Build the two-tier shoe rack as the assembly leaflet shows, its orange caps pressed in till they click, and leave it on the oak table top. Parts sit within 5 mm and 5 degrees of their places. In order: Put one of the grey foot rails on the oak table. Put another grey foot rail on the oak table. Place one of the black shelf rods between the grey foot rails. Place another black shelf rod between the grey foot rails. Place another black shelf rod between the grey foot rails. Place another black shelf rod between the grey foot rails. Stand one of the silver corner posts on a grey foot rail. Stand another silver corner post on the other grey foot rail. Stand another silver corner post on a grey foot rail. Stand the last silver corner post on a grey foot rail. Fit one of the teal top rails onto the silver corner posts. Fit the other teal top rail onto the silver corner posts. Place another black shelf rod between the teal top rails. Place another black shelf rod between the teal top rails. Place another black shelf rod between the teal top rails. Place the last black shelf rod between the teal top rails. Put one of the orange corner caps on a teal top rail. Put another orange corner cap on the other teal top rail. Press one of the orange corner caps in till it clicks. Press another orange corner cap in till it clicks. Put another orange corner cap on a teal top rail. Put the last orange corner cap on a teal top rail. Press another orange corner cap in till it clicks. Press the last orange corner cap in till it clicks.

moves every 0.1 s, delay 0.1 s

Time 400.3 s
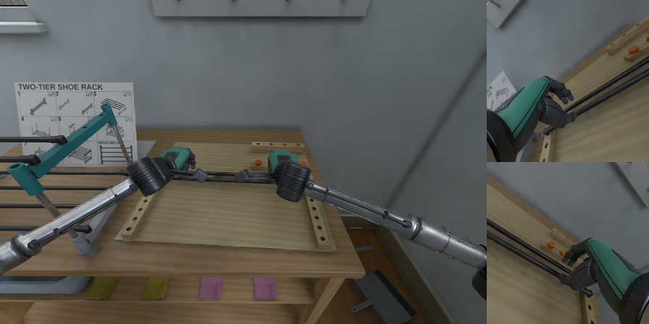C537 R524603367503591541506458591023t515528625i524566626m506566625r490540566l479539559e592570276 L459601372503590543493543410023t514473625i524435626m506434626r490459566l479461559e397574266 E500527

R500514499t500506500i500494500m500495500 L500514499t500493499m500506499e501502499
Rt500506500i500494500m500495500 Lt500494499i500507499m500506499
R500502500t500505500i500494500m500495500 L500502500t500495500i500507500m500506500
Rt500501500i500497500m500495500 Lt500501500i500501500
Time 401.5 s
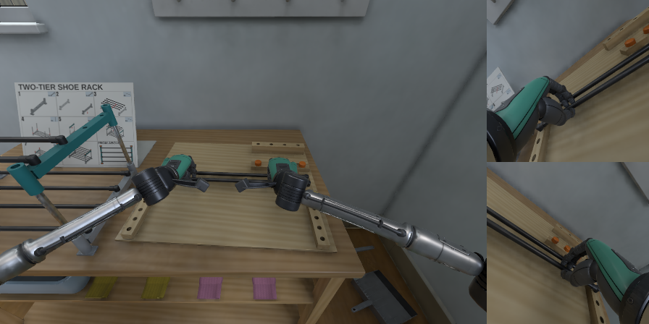C537 R524607367503591541506458591006t514536624i524557626m506558625r490540561l479539555e592571275 L459606372503590543493543410006t515464624i524443625m506443625r490459561l479460555e397575266 E500527

R501475499e504489504 L500475499t502483494i498509497r500499497l500500498
R502472497r500501497l500500498e505487503 L501472496
R504465493e509486501 L504465491500499500500r500499498l500499498
R506457489500499500500e512484500 L506457486
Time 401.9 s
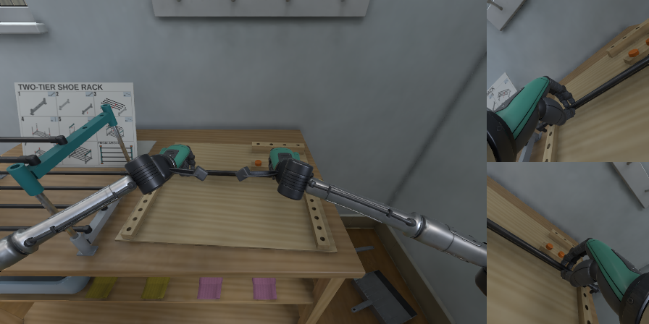C537 R525597366503591542506458591006t515536624i524557626m506558625r490541558l479540553e593568276 L459596371503590543493543410006t515464624i524443626m506443625r490459558l479460553e396572267 E500527

R508452485500498499500r499501499l500501499e514482499 L508452483500498500500r500499498
R508449485e513481499 L508449482
R508448485500499500500e511479500 L508447482499499500500
R508448485500498500500r500501499l500501499 L508448482499499500500
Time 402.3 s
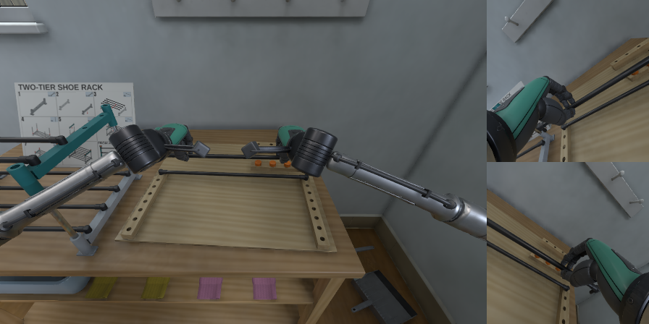C537 R528577360503591542504458591006t515536624i524557626m506558625r490542557l478541552e598561276 L462575364502590543495543410006t515464624i524443626m506443625r490458556l478459551e395566269 E500527

R509447485 L509448482500498500500
R508448485 L509449482
R508449485499499500500 L508448482500499500500e508479516
R507451485499498500500 L508450483499499500500e509477517
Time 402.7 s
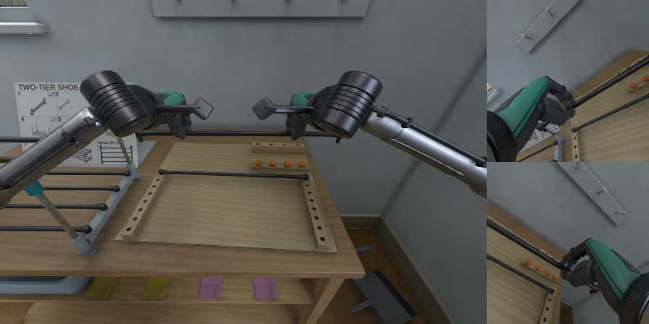C537 R531552353502591542502458591006t514536624i524557626m506558625r490542556l478542551e602551276 L466551355501590543497543410006t515464624i524444626m506443625r490458556l478459551e398558276 E500527

R506458487500498500500 L507458485
R505469491 L505469489500499500500
R502483496 L503483494
R500494499
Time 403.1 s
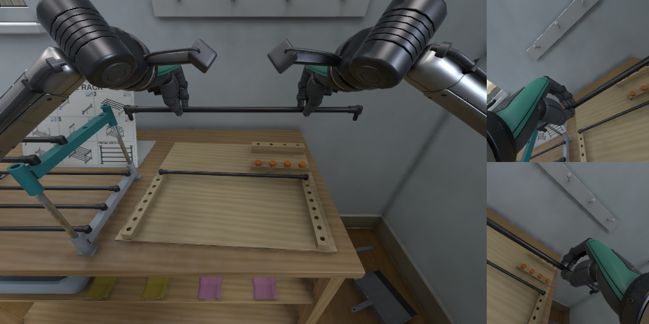C537 R533539349501591542501458591006t514536624i524557626m506557625r490542556l478542551e603546277 L468538350500590543498543410006t515464624i524444626m506443625r490458556l478459551e400552280 E500527

hold
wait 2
R500499499
B500503500
B500509500
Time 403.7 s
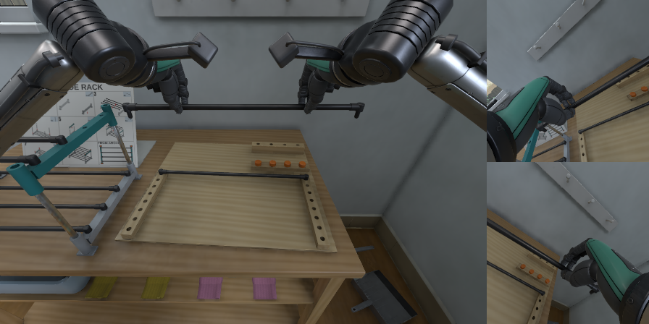C537 R533539349501591542501458591006t514536624i524557626m506557625r490542556l478542551e603545277 L468538350500590543499543410006t515464624i524444626m506443625r490458556l478459551e401552281 E500527

B501516500
B501523500
B501529500
B502535499
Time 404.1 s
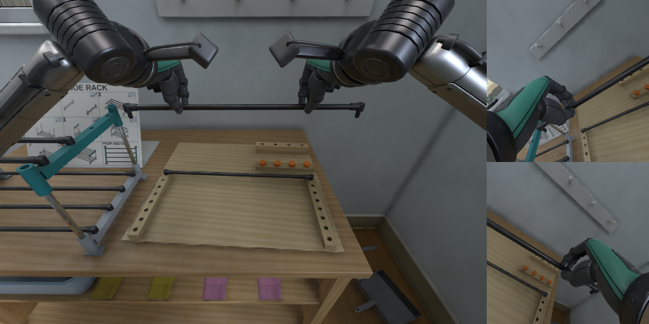C537 R533539349501591542501458591006t514536624i524557626m506557625r490542556l478542551e602545277 L468538350500590543498543410006t515464624i524444626m506443625r490458556l478459551e400552281 E500527

B502540499
B502545499
B502550500
B503555500
